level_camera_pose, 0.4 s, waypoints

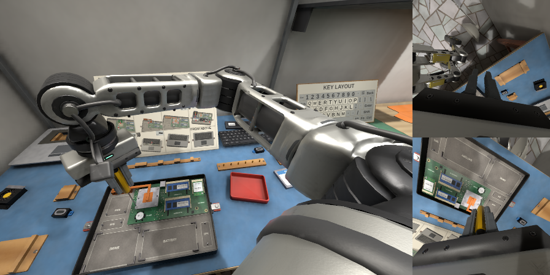R -191 300 200, 0 100 0, -67 0 -74, 16. L -381 229 -74, 0 100 0, -75 0 66, 16. Base. Head -39 39. Camera 426, 0 63 78, 100 0 0
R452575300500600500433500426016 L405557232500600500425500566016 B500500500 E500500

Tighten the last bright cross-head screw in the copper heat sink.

R452575300500600500481500402000 E501500
